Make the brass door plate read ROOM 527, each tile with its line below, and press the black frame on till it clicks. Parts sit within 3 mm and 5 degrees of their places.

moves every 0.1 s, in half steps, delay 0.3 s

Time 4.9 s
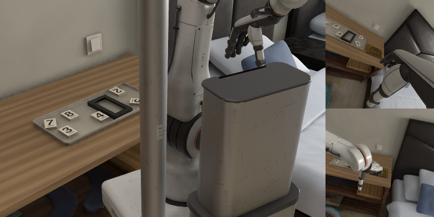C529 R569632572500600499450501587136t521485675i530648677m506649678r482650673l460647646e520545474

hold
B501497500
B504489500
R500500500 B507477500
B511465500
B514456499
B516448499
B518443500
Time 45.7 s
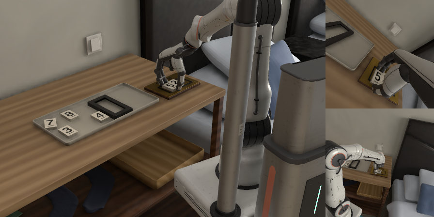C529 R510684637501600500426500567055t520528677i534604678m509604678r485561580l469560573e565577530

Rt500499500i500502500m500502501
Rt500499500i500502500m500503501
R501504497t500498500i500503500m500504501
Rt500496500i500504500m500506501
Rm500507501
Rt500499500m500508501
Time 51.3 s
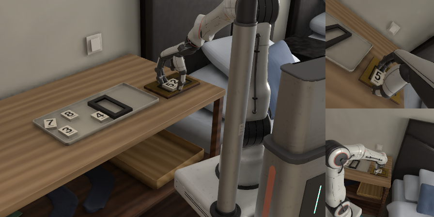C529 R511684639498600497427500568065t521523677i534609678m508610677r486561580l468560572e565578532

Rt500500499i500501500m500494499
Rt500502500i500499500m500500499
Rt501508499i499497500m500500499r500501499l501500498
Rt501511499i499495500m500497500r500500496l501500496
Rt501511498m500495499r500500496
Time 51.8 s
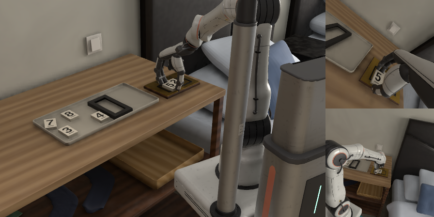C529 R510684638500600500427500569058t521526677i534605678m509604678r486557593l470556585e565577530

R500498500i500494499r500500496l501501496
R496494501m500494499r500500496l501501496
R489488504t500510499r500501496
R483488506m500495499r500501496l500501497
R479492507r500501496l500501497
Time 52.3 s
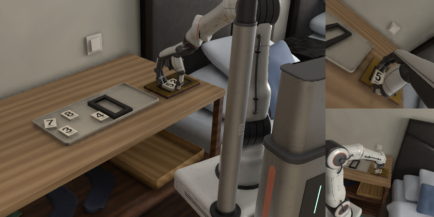C529 R510684638500600500427500569055t521528676i534605678m509605678r486557588l470556580e565577530

R485496505
Rr500501497l500501497
hold
Rr499502498l500501498
hold
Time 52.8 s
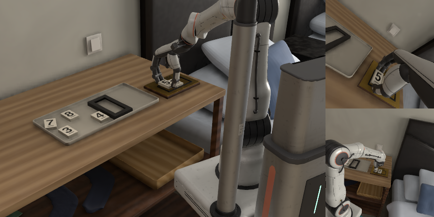C529 R505682640500600499427500569055t521528677i534604678m509605678r486558583l470558575e564578532

hold
Rr500502499
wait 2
R505502502501504508500
R510504505499506517500
R511506502498504518500
R507504502498502513500
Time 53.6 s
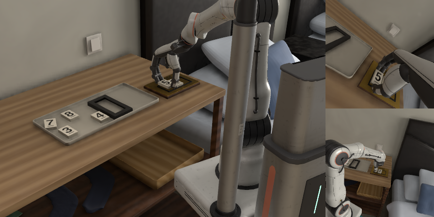C529 R505682640499600500428499569055t521528677i534604678m509605678r486561580l469559573e564578532

R504504499
R503502497
R505500496
R505500496497500499500
R502500499495500498500
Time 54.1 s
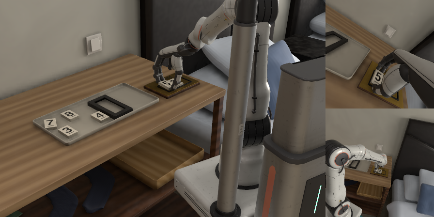C529 R506684640488599499430492571055t521528677i534604678m509605678r486561580l469559573e565578532

R498500501494498494500
R498502501493498492500
R499502503494500494500
R501502502
R501502502499500498500
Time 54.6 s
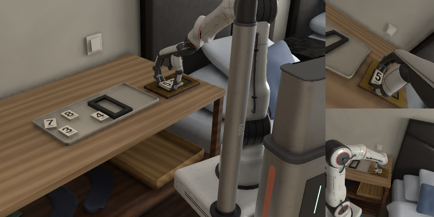C529 R507684640491599495429497571055t521528677i534605678m509605678r486561580l469559573e564578534

R503502501501500497500
R503502501503500497500
R502502499506500494500
R499502496509500490500
R499502496509500490500
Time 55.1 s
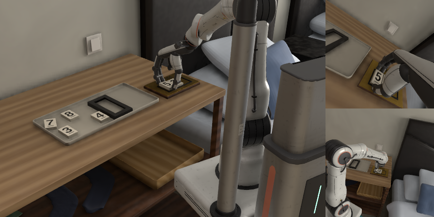C529 R507684641494600494429500571055t521528677i534604678m509605678r486561580l469559573e564578535

R499500496508500493500t500508498i499496499m500496499
R501500497505500496500t500503500i500499500m500499500
Rt500499500i500501500m500501500
Rt500499500i500501500m500501500
Rt500498500i500502500m500502500
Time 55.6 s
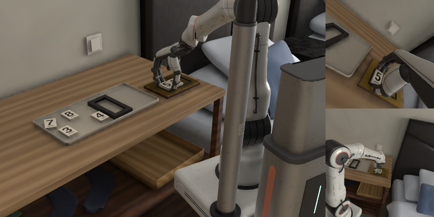C529 R506685640500600501429499571056t521528677i534605678m509605678r486561580l469559573e564578532

Rt500498500i500502500m500503500
Rt500496500i500504500m500505500r500499502l500499502
Rm500503500r500498506l500499504
Rt500498500r500498504l500498504
Rr500498509l501498507
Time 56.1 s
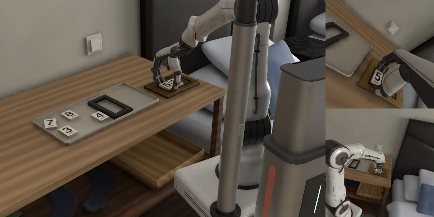C529 R507685641501600501429499571063t522524677i534608678m509609678r486561580l469559573e564578532

Rl501498506
Rr500499506l500501504
Rr500500503l501500502
Rt500501500r500500502l501500502
hold
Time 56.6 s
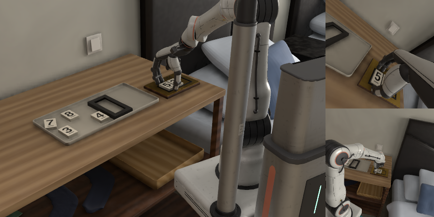C529 R507685641501600501429499571067t521522677i534610678m510611678r486557591l469556582e564578532

R500496500l500499502
R500482500
R497464497i499499500m499499500
R480448484500502500500
R457446468500504500500
R435466452500508500500
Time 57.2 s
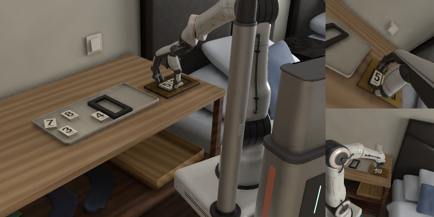C529 R507683641501600502429499571066t521523677i534610678m509611678r486557593l469555585e564578531

R419490441498510501500
R410502434498512501500
R410502434498512501500
R412500433498512501500
R412502435498512501500
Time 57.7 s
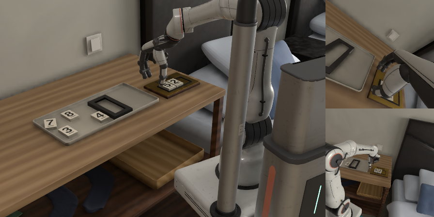C529 R491674629501600501434500575065t521523677i533609678m509610678r486557593l469555585e567577524

R410504435499510503500
R412504435499510503500
R412502435498512501500
R412502435498512501500
R412504435499512503500
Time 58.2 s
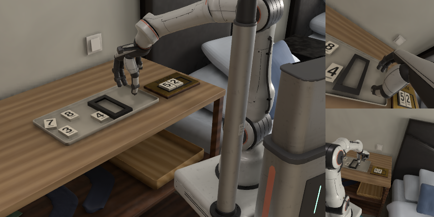C529 R467675612501600501443500582065t521523677i533609678m509610678r486557593l469555585e565577526

R412504435499510503500
R412502435498510501500
R413502437498512501500
R413504437498512501500
R412504435500510500500
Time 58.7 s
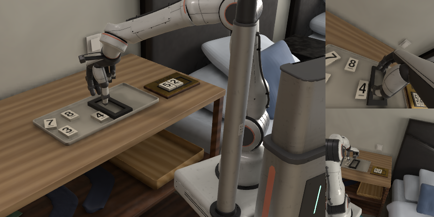C529 R440676592501600501454500589065t521523677i533609678m509610678r486557593l469555585e550579531

R412502435501510502500
R417502437499510503500
R426506445499510503500
R438510454498508501500
R457514468498504501500
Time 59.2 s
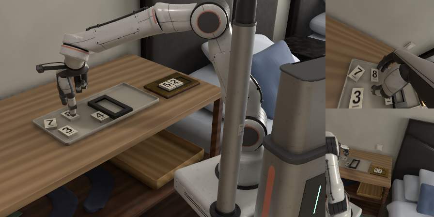C529 R416677575501600501464500593065t521523677i533609678m509610678r486557593l469555585e530585530

R477518482
R494516494499500503500
R499512498
R503506501
hold
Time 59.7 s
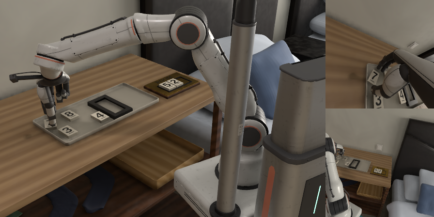C529 R405681567501600500469500595065t521523677i533609678m509610678r486557593l469555585e519591529

hold
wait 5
R501498502
R498498505
R497500510500502500500
R497500510
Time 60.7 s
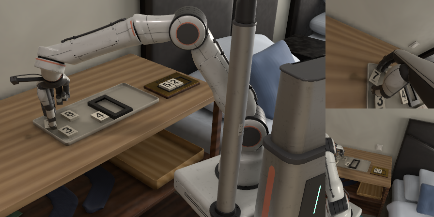C529 R405682567500600500468500595065t521523677i533609678m509610678r486557593l469555585e519591529

R500502506
R501504502
R502508499
R502510499
R502510499
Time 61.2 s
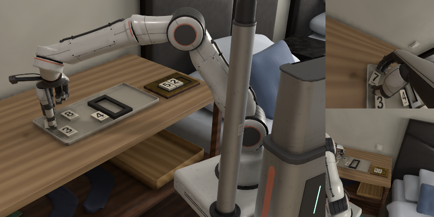C529 R404683569501600500469500595065t521523677i533609678m509610678r486557593l469555585e518592530

R502510499
R504508499
R504508501
R503508501
R502510499
